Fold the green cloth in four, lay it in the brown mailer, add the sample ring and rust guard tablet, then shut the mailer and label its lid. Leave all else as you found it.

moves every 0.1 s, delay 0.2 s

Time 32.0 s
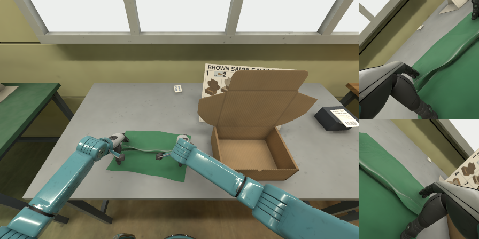C548 R500659341500600502510498600096t515488623i522606624m504605625e555604271 L433659343500600501494501400096t515512623i521396625m505395625e407606250 E500548

Rt501500500 Lm498501501
Rm500499501
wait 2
R502502501494500500500m499500500 L499502501494499500500
R502500503489500501500t499500500 L499501502490499500500
R501501507490500501500 L498502506490500500500m500501501
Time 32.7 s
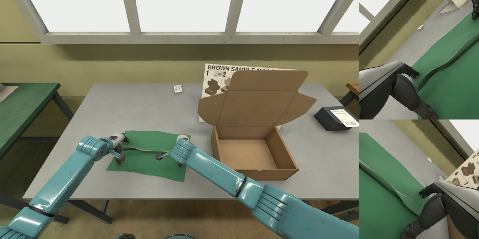C548 R500659341500600501510499600096t516488623i522606624m504606626e555604271 L433659343500600501494501400096t515512623i521396625m503394625e407606250 E500548

R500504510 L497505510m500501501
R499506513m500501500 L497506515m500500501
R499506517 L496507519m500499501
R500505520m501502500 L496507522m500498501
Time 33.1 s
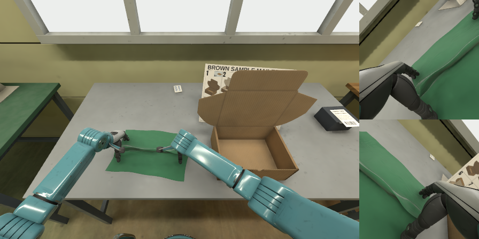C548 R500658344500600493509507599096t515488623i522606624m503604625e553602275 L432658346499600493494493400096t515512623i521396625m504396625e408605256 E500548

R500505521m501503501 L495506523
R500505520 L496506521m499497500
R499505518m500503501 L496506520m499497500
R500505515 L496506517m499497500
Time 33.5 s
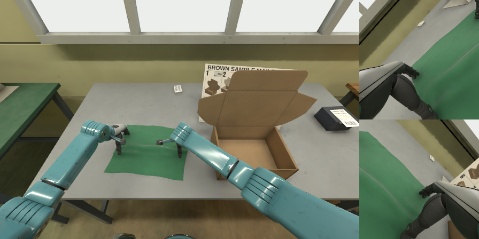C548 R499658352500600493509507599096t515488623i522606624m504606625e549598279 L431657355499600493494493400096t515512623i521396625m504395626e410602264 E500548

R500505512 L496506514
R501505508 L498506508
hold
hold
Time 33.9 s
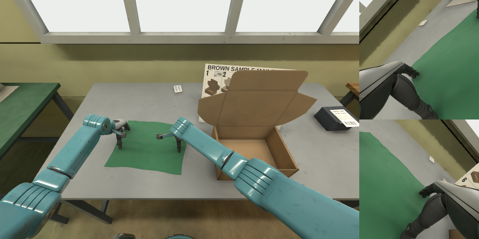C548 R498658358500600493509507599096t515488623i522606624m505607625e545594283 L430658362500600493494493400096t515512623i521396625m504394625e413600271 E500548

Rm499500500
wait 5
R502501500t500504501i499497501m499495501 L498502499t500491501i500504500m499504500
R502498500t500509501i499491501m500490500e503497504 L498499499t500486502i500510501m500510500
R502495501498501500500t500511501i500488501m500487500e505496506 L499496500t500484501i500511500m500513500
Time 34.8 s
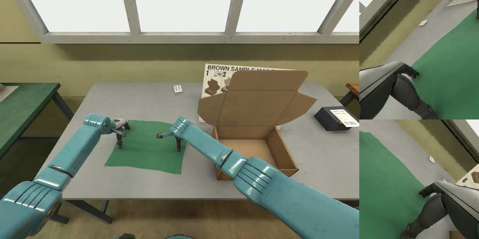C548 R498658358500600493509507599096t515488623i522606624m504607625e544593283 L430658362499600493494493400096t515512623i521396625m504393625e414599272 E500548

R501493500t500513500i500488500m500488500e505496505 L499493500t500487500m500513500
R499494498t500512500i500490499m500488500e505498503 L499494500t500489500i500507499m500512500
R499496497t500512500i500489500m500488500e505498502 L499497499500500500500t500488500i500511500m500512500
R500499497501501500500t500514500i500488500m500488500e505499501 L499499498501501500500t500486500i500512500m500512500
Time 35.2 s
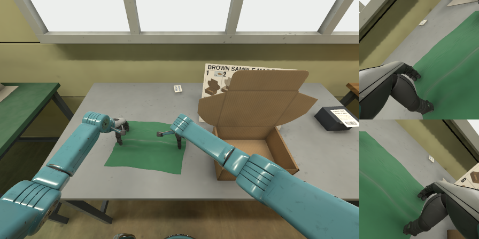C548 R499656357500600491510509599075t515502624i521591626m504593625e546592284 L429656362499600491494491401071t515494624i521408625m504407625e413599272 E500548

R500499497t500513500i500487500m500488500e505500501 Lt500488500i500512500m500512500
R500500496501501500500t500511500i500488500m500488500e505500501 L499500498501501500500t500491500i500512500m500512500
R500500496t500509500i500493500m500489500e505500501 L498500498501501500500t500498500i500510500m500511500
R500500497501501500500t500502500i500495500m500495500e505499502 L498500498501502500500t500498500i500505500m500505500
